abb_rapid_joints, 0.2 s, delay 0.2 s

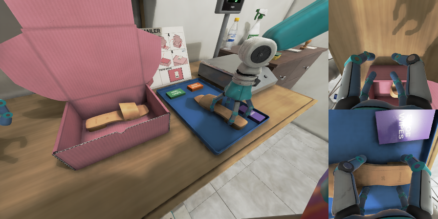R joints 52 83 -92 115 74 -52 -85, 308 -415 28, -6 1 -100, -68 74 5, 98, tips 0 -55 123, 56 0 124, 0 57 124, -59 0 122. L joints 98 52 -114 106 99 -54 -71, 435 214 146, -1 0 -100, 73 68 -1, 52, tips 0 33 123, 33 0 123, 0 -33 123, -33 0 123. Torso joints 480. Base. Head -29 41. Camera 149 -40 321, 66 -36 -66, -48 -88 0
T_ROB_R: MoveAbsJ [52.2,82.6,-91.5,114.5,73.9,-52.4,-84.6], vmax, fine, tool0;
T_ROB_R: g_MoveTo 98.5;
T_ROB_R: Set_thumb [0.0,-55.1,123.2];
T_ROB_R: Set_index [56.3,0.0,123.6];
T_ROB_R: Set_middle [0.0,56.7,123.6];
T_ROB_R: Set_ring [-58.6,0.0,122.0];
T_ROB_L: MoveAbsJ [98.3,51.9,-113.9,105.6,98.6,-53.6,-71.0], vmax, fine, tool0;
T_ROB_L: g_MoveTo 52.4;
T_ROB_L: Set_thumb [0.0,33.2,122.8];
T_ROB_L: Set_index [32.7,0.0,123.2];
T_ROB_L: Set_middle [0.0,-32.5,123.0];
T_ROB_L: Set_ring [-32.6,0.0,123.2];
Set_torso [479.9];
Set_base [0.0,0.0,0.0];
Set_head [-28.5,41.3];

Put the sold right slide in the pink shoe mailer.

T_ROB_R: MoveAbsJ [52.1,81.6,-91.9,113.5,74.0,-53.2,-84.7], vmax, fine, tool0;
T_ROB_R: g_MoveTo 84.4;
T_ROB_R: Set_thumb [0.0,-55.9,123.3];
T_ROB_R: Set_index [42.1,0.0,123.1];
T_ROB_R: Set_middle [0.0,45.2,123.6];
T_ROB_R: Set_ring [-42.5,0.0,123.4];
T_ROB_L: MoveAbsJ [98.4,51.8,-113.8,105.5,98.8,-53.7,-71.0], vmax, fine, tool0;
T_ROB_L: Set_thumb [0.0,33.2,122.7];
T_ROB_L: Set_index [33.0,0.0,123.3];
T_ROB_L: Set_middle [0.0,-32.5,122.2];
T_ROB_L: Set_ring [-32.7,0.0,123.3];
Set_base [0.1,0.0,0.0];
Set_head [-28.4,41.3];
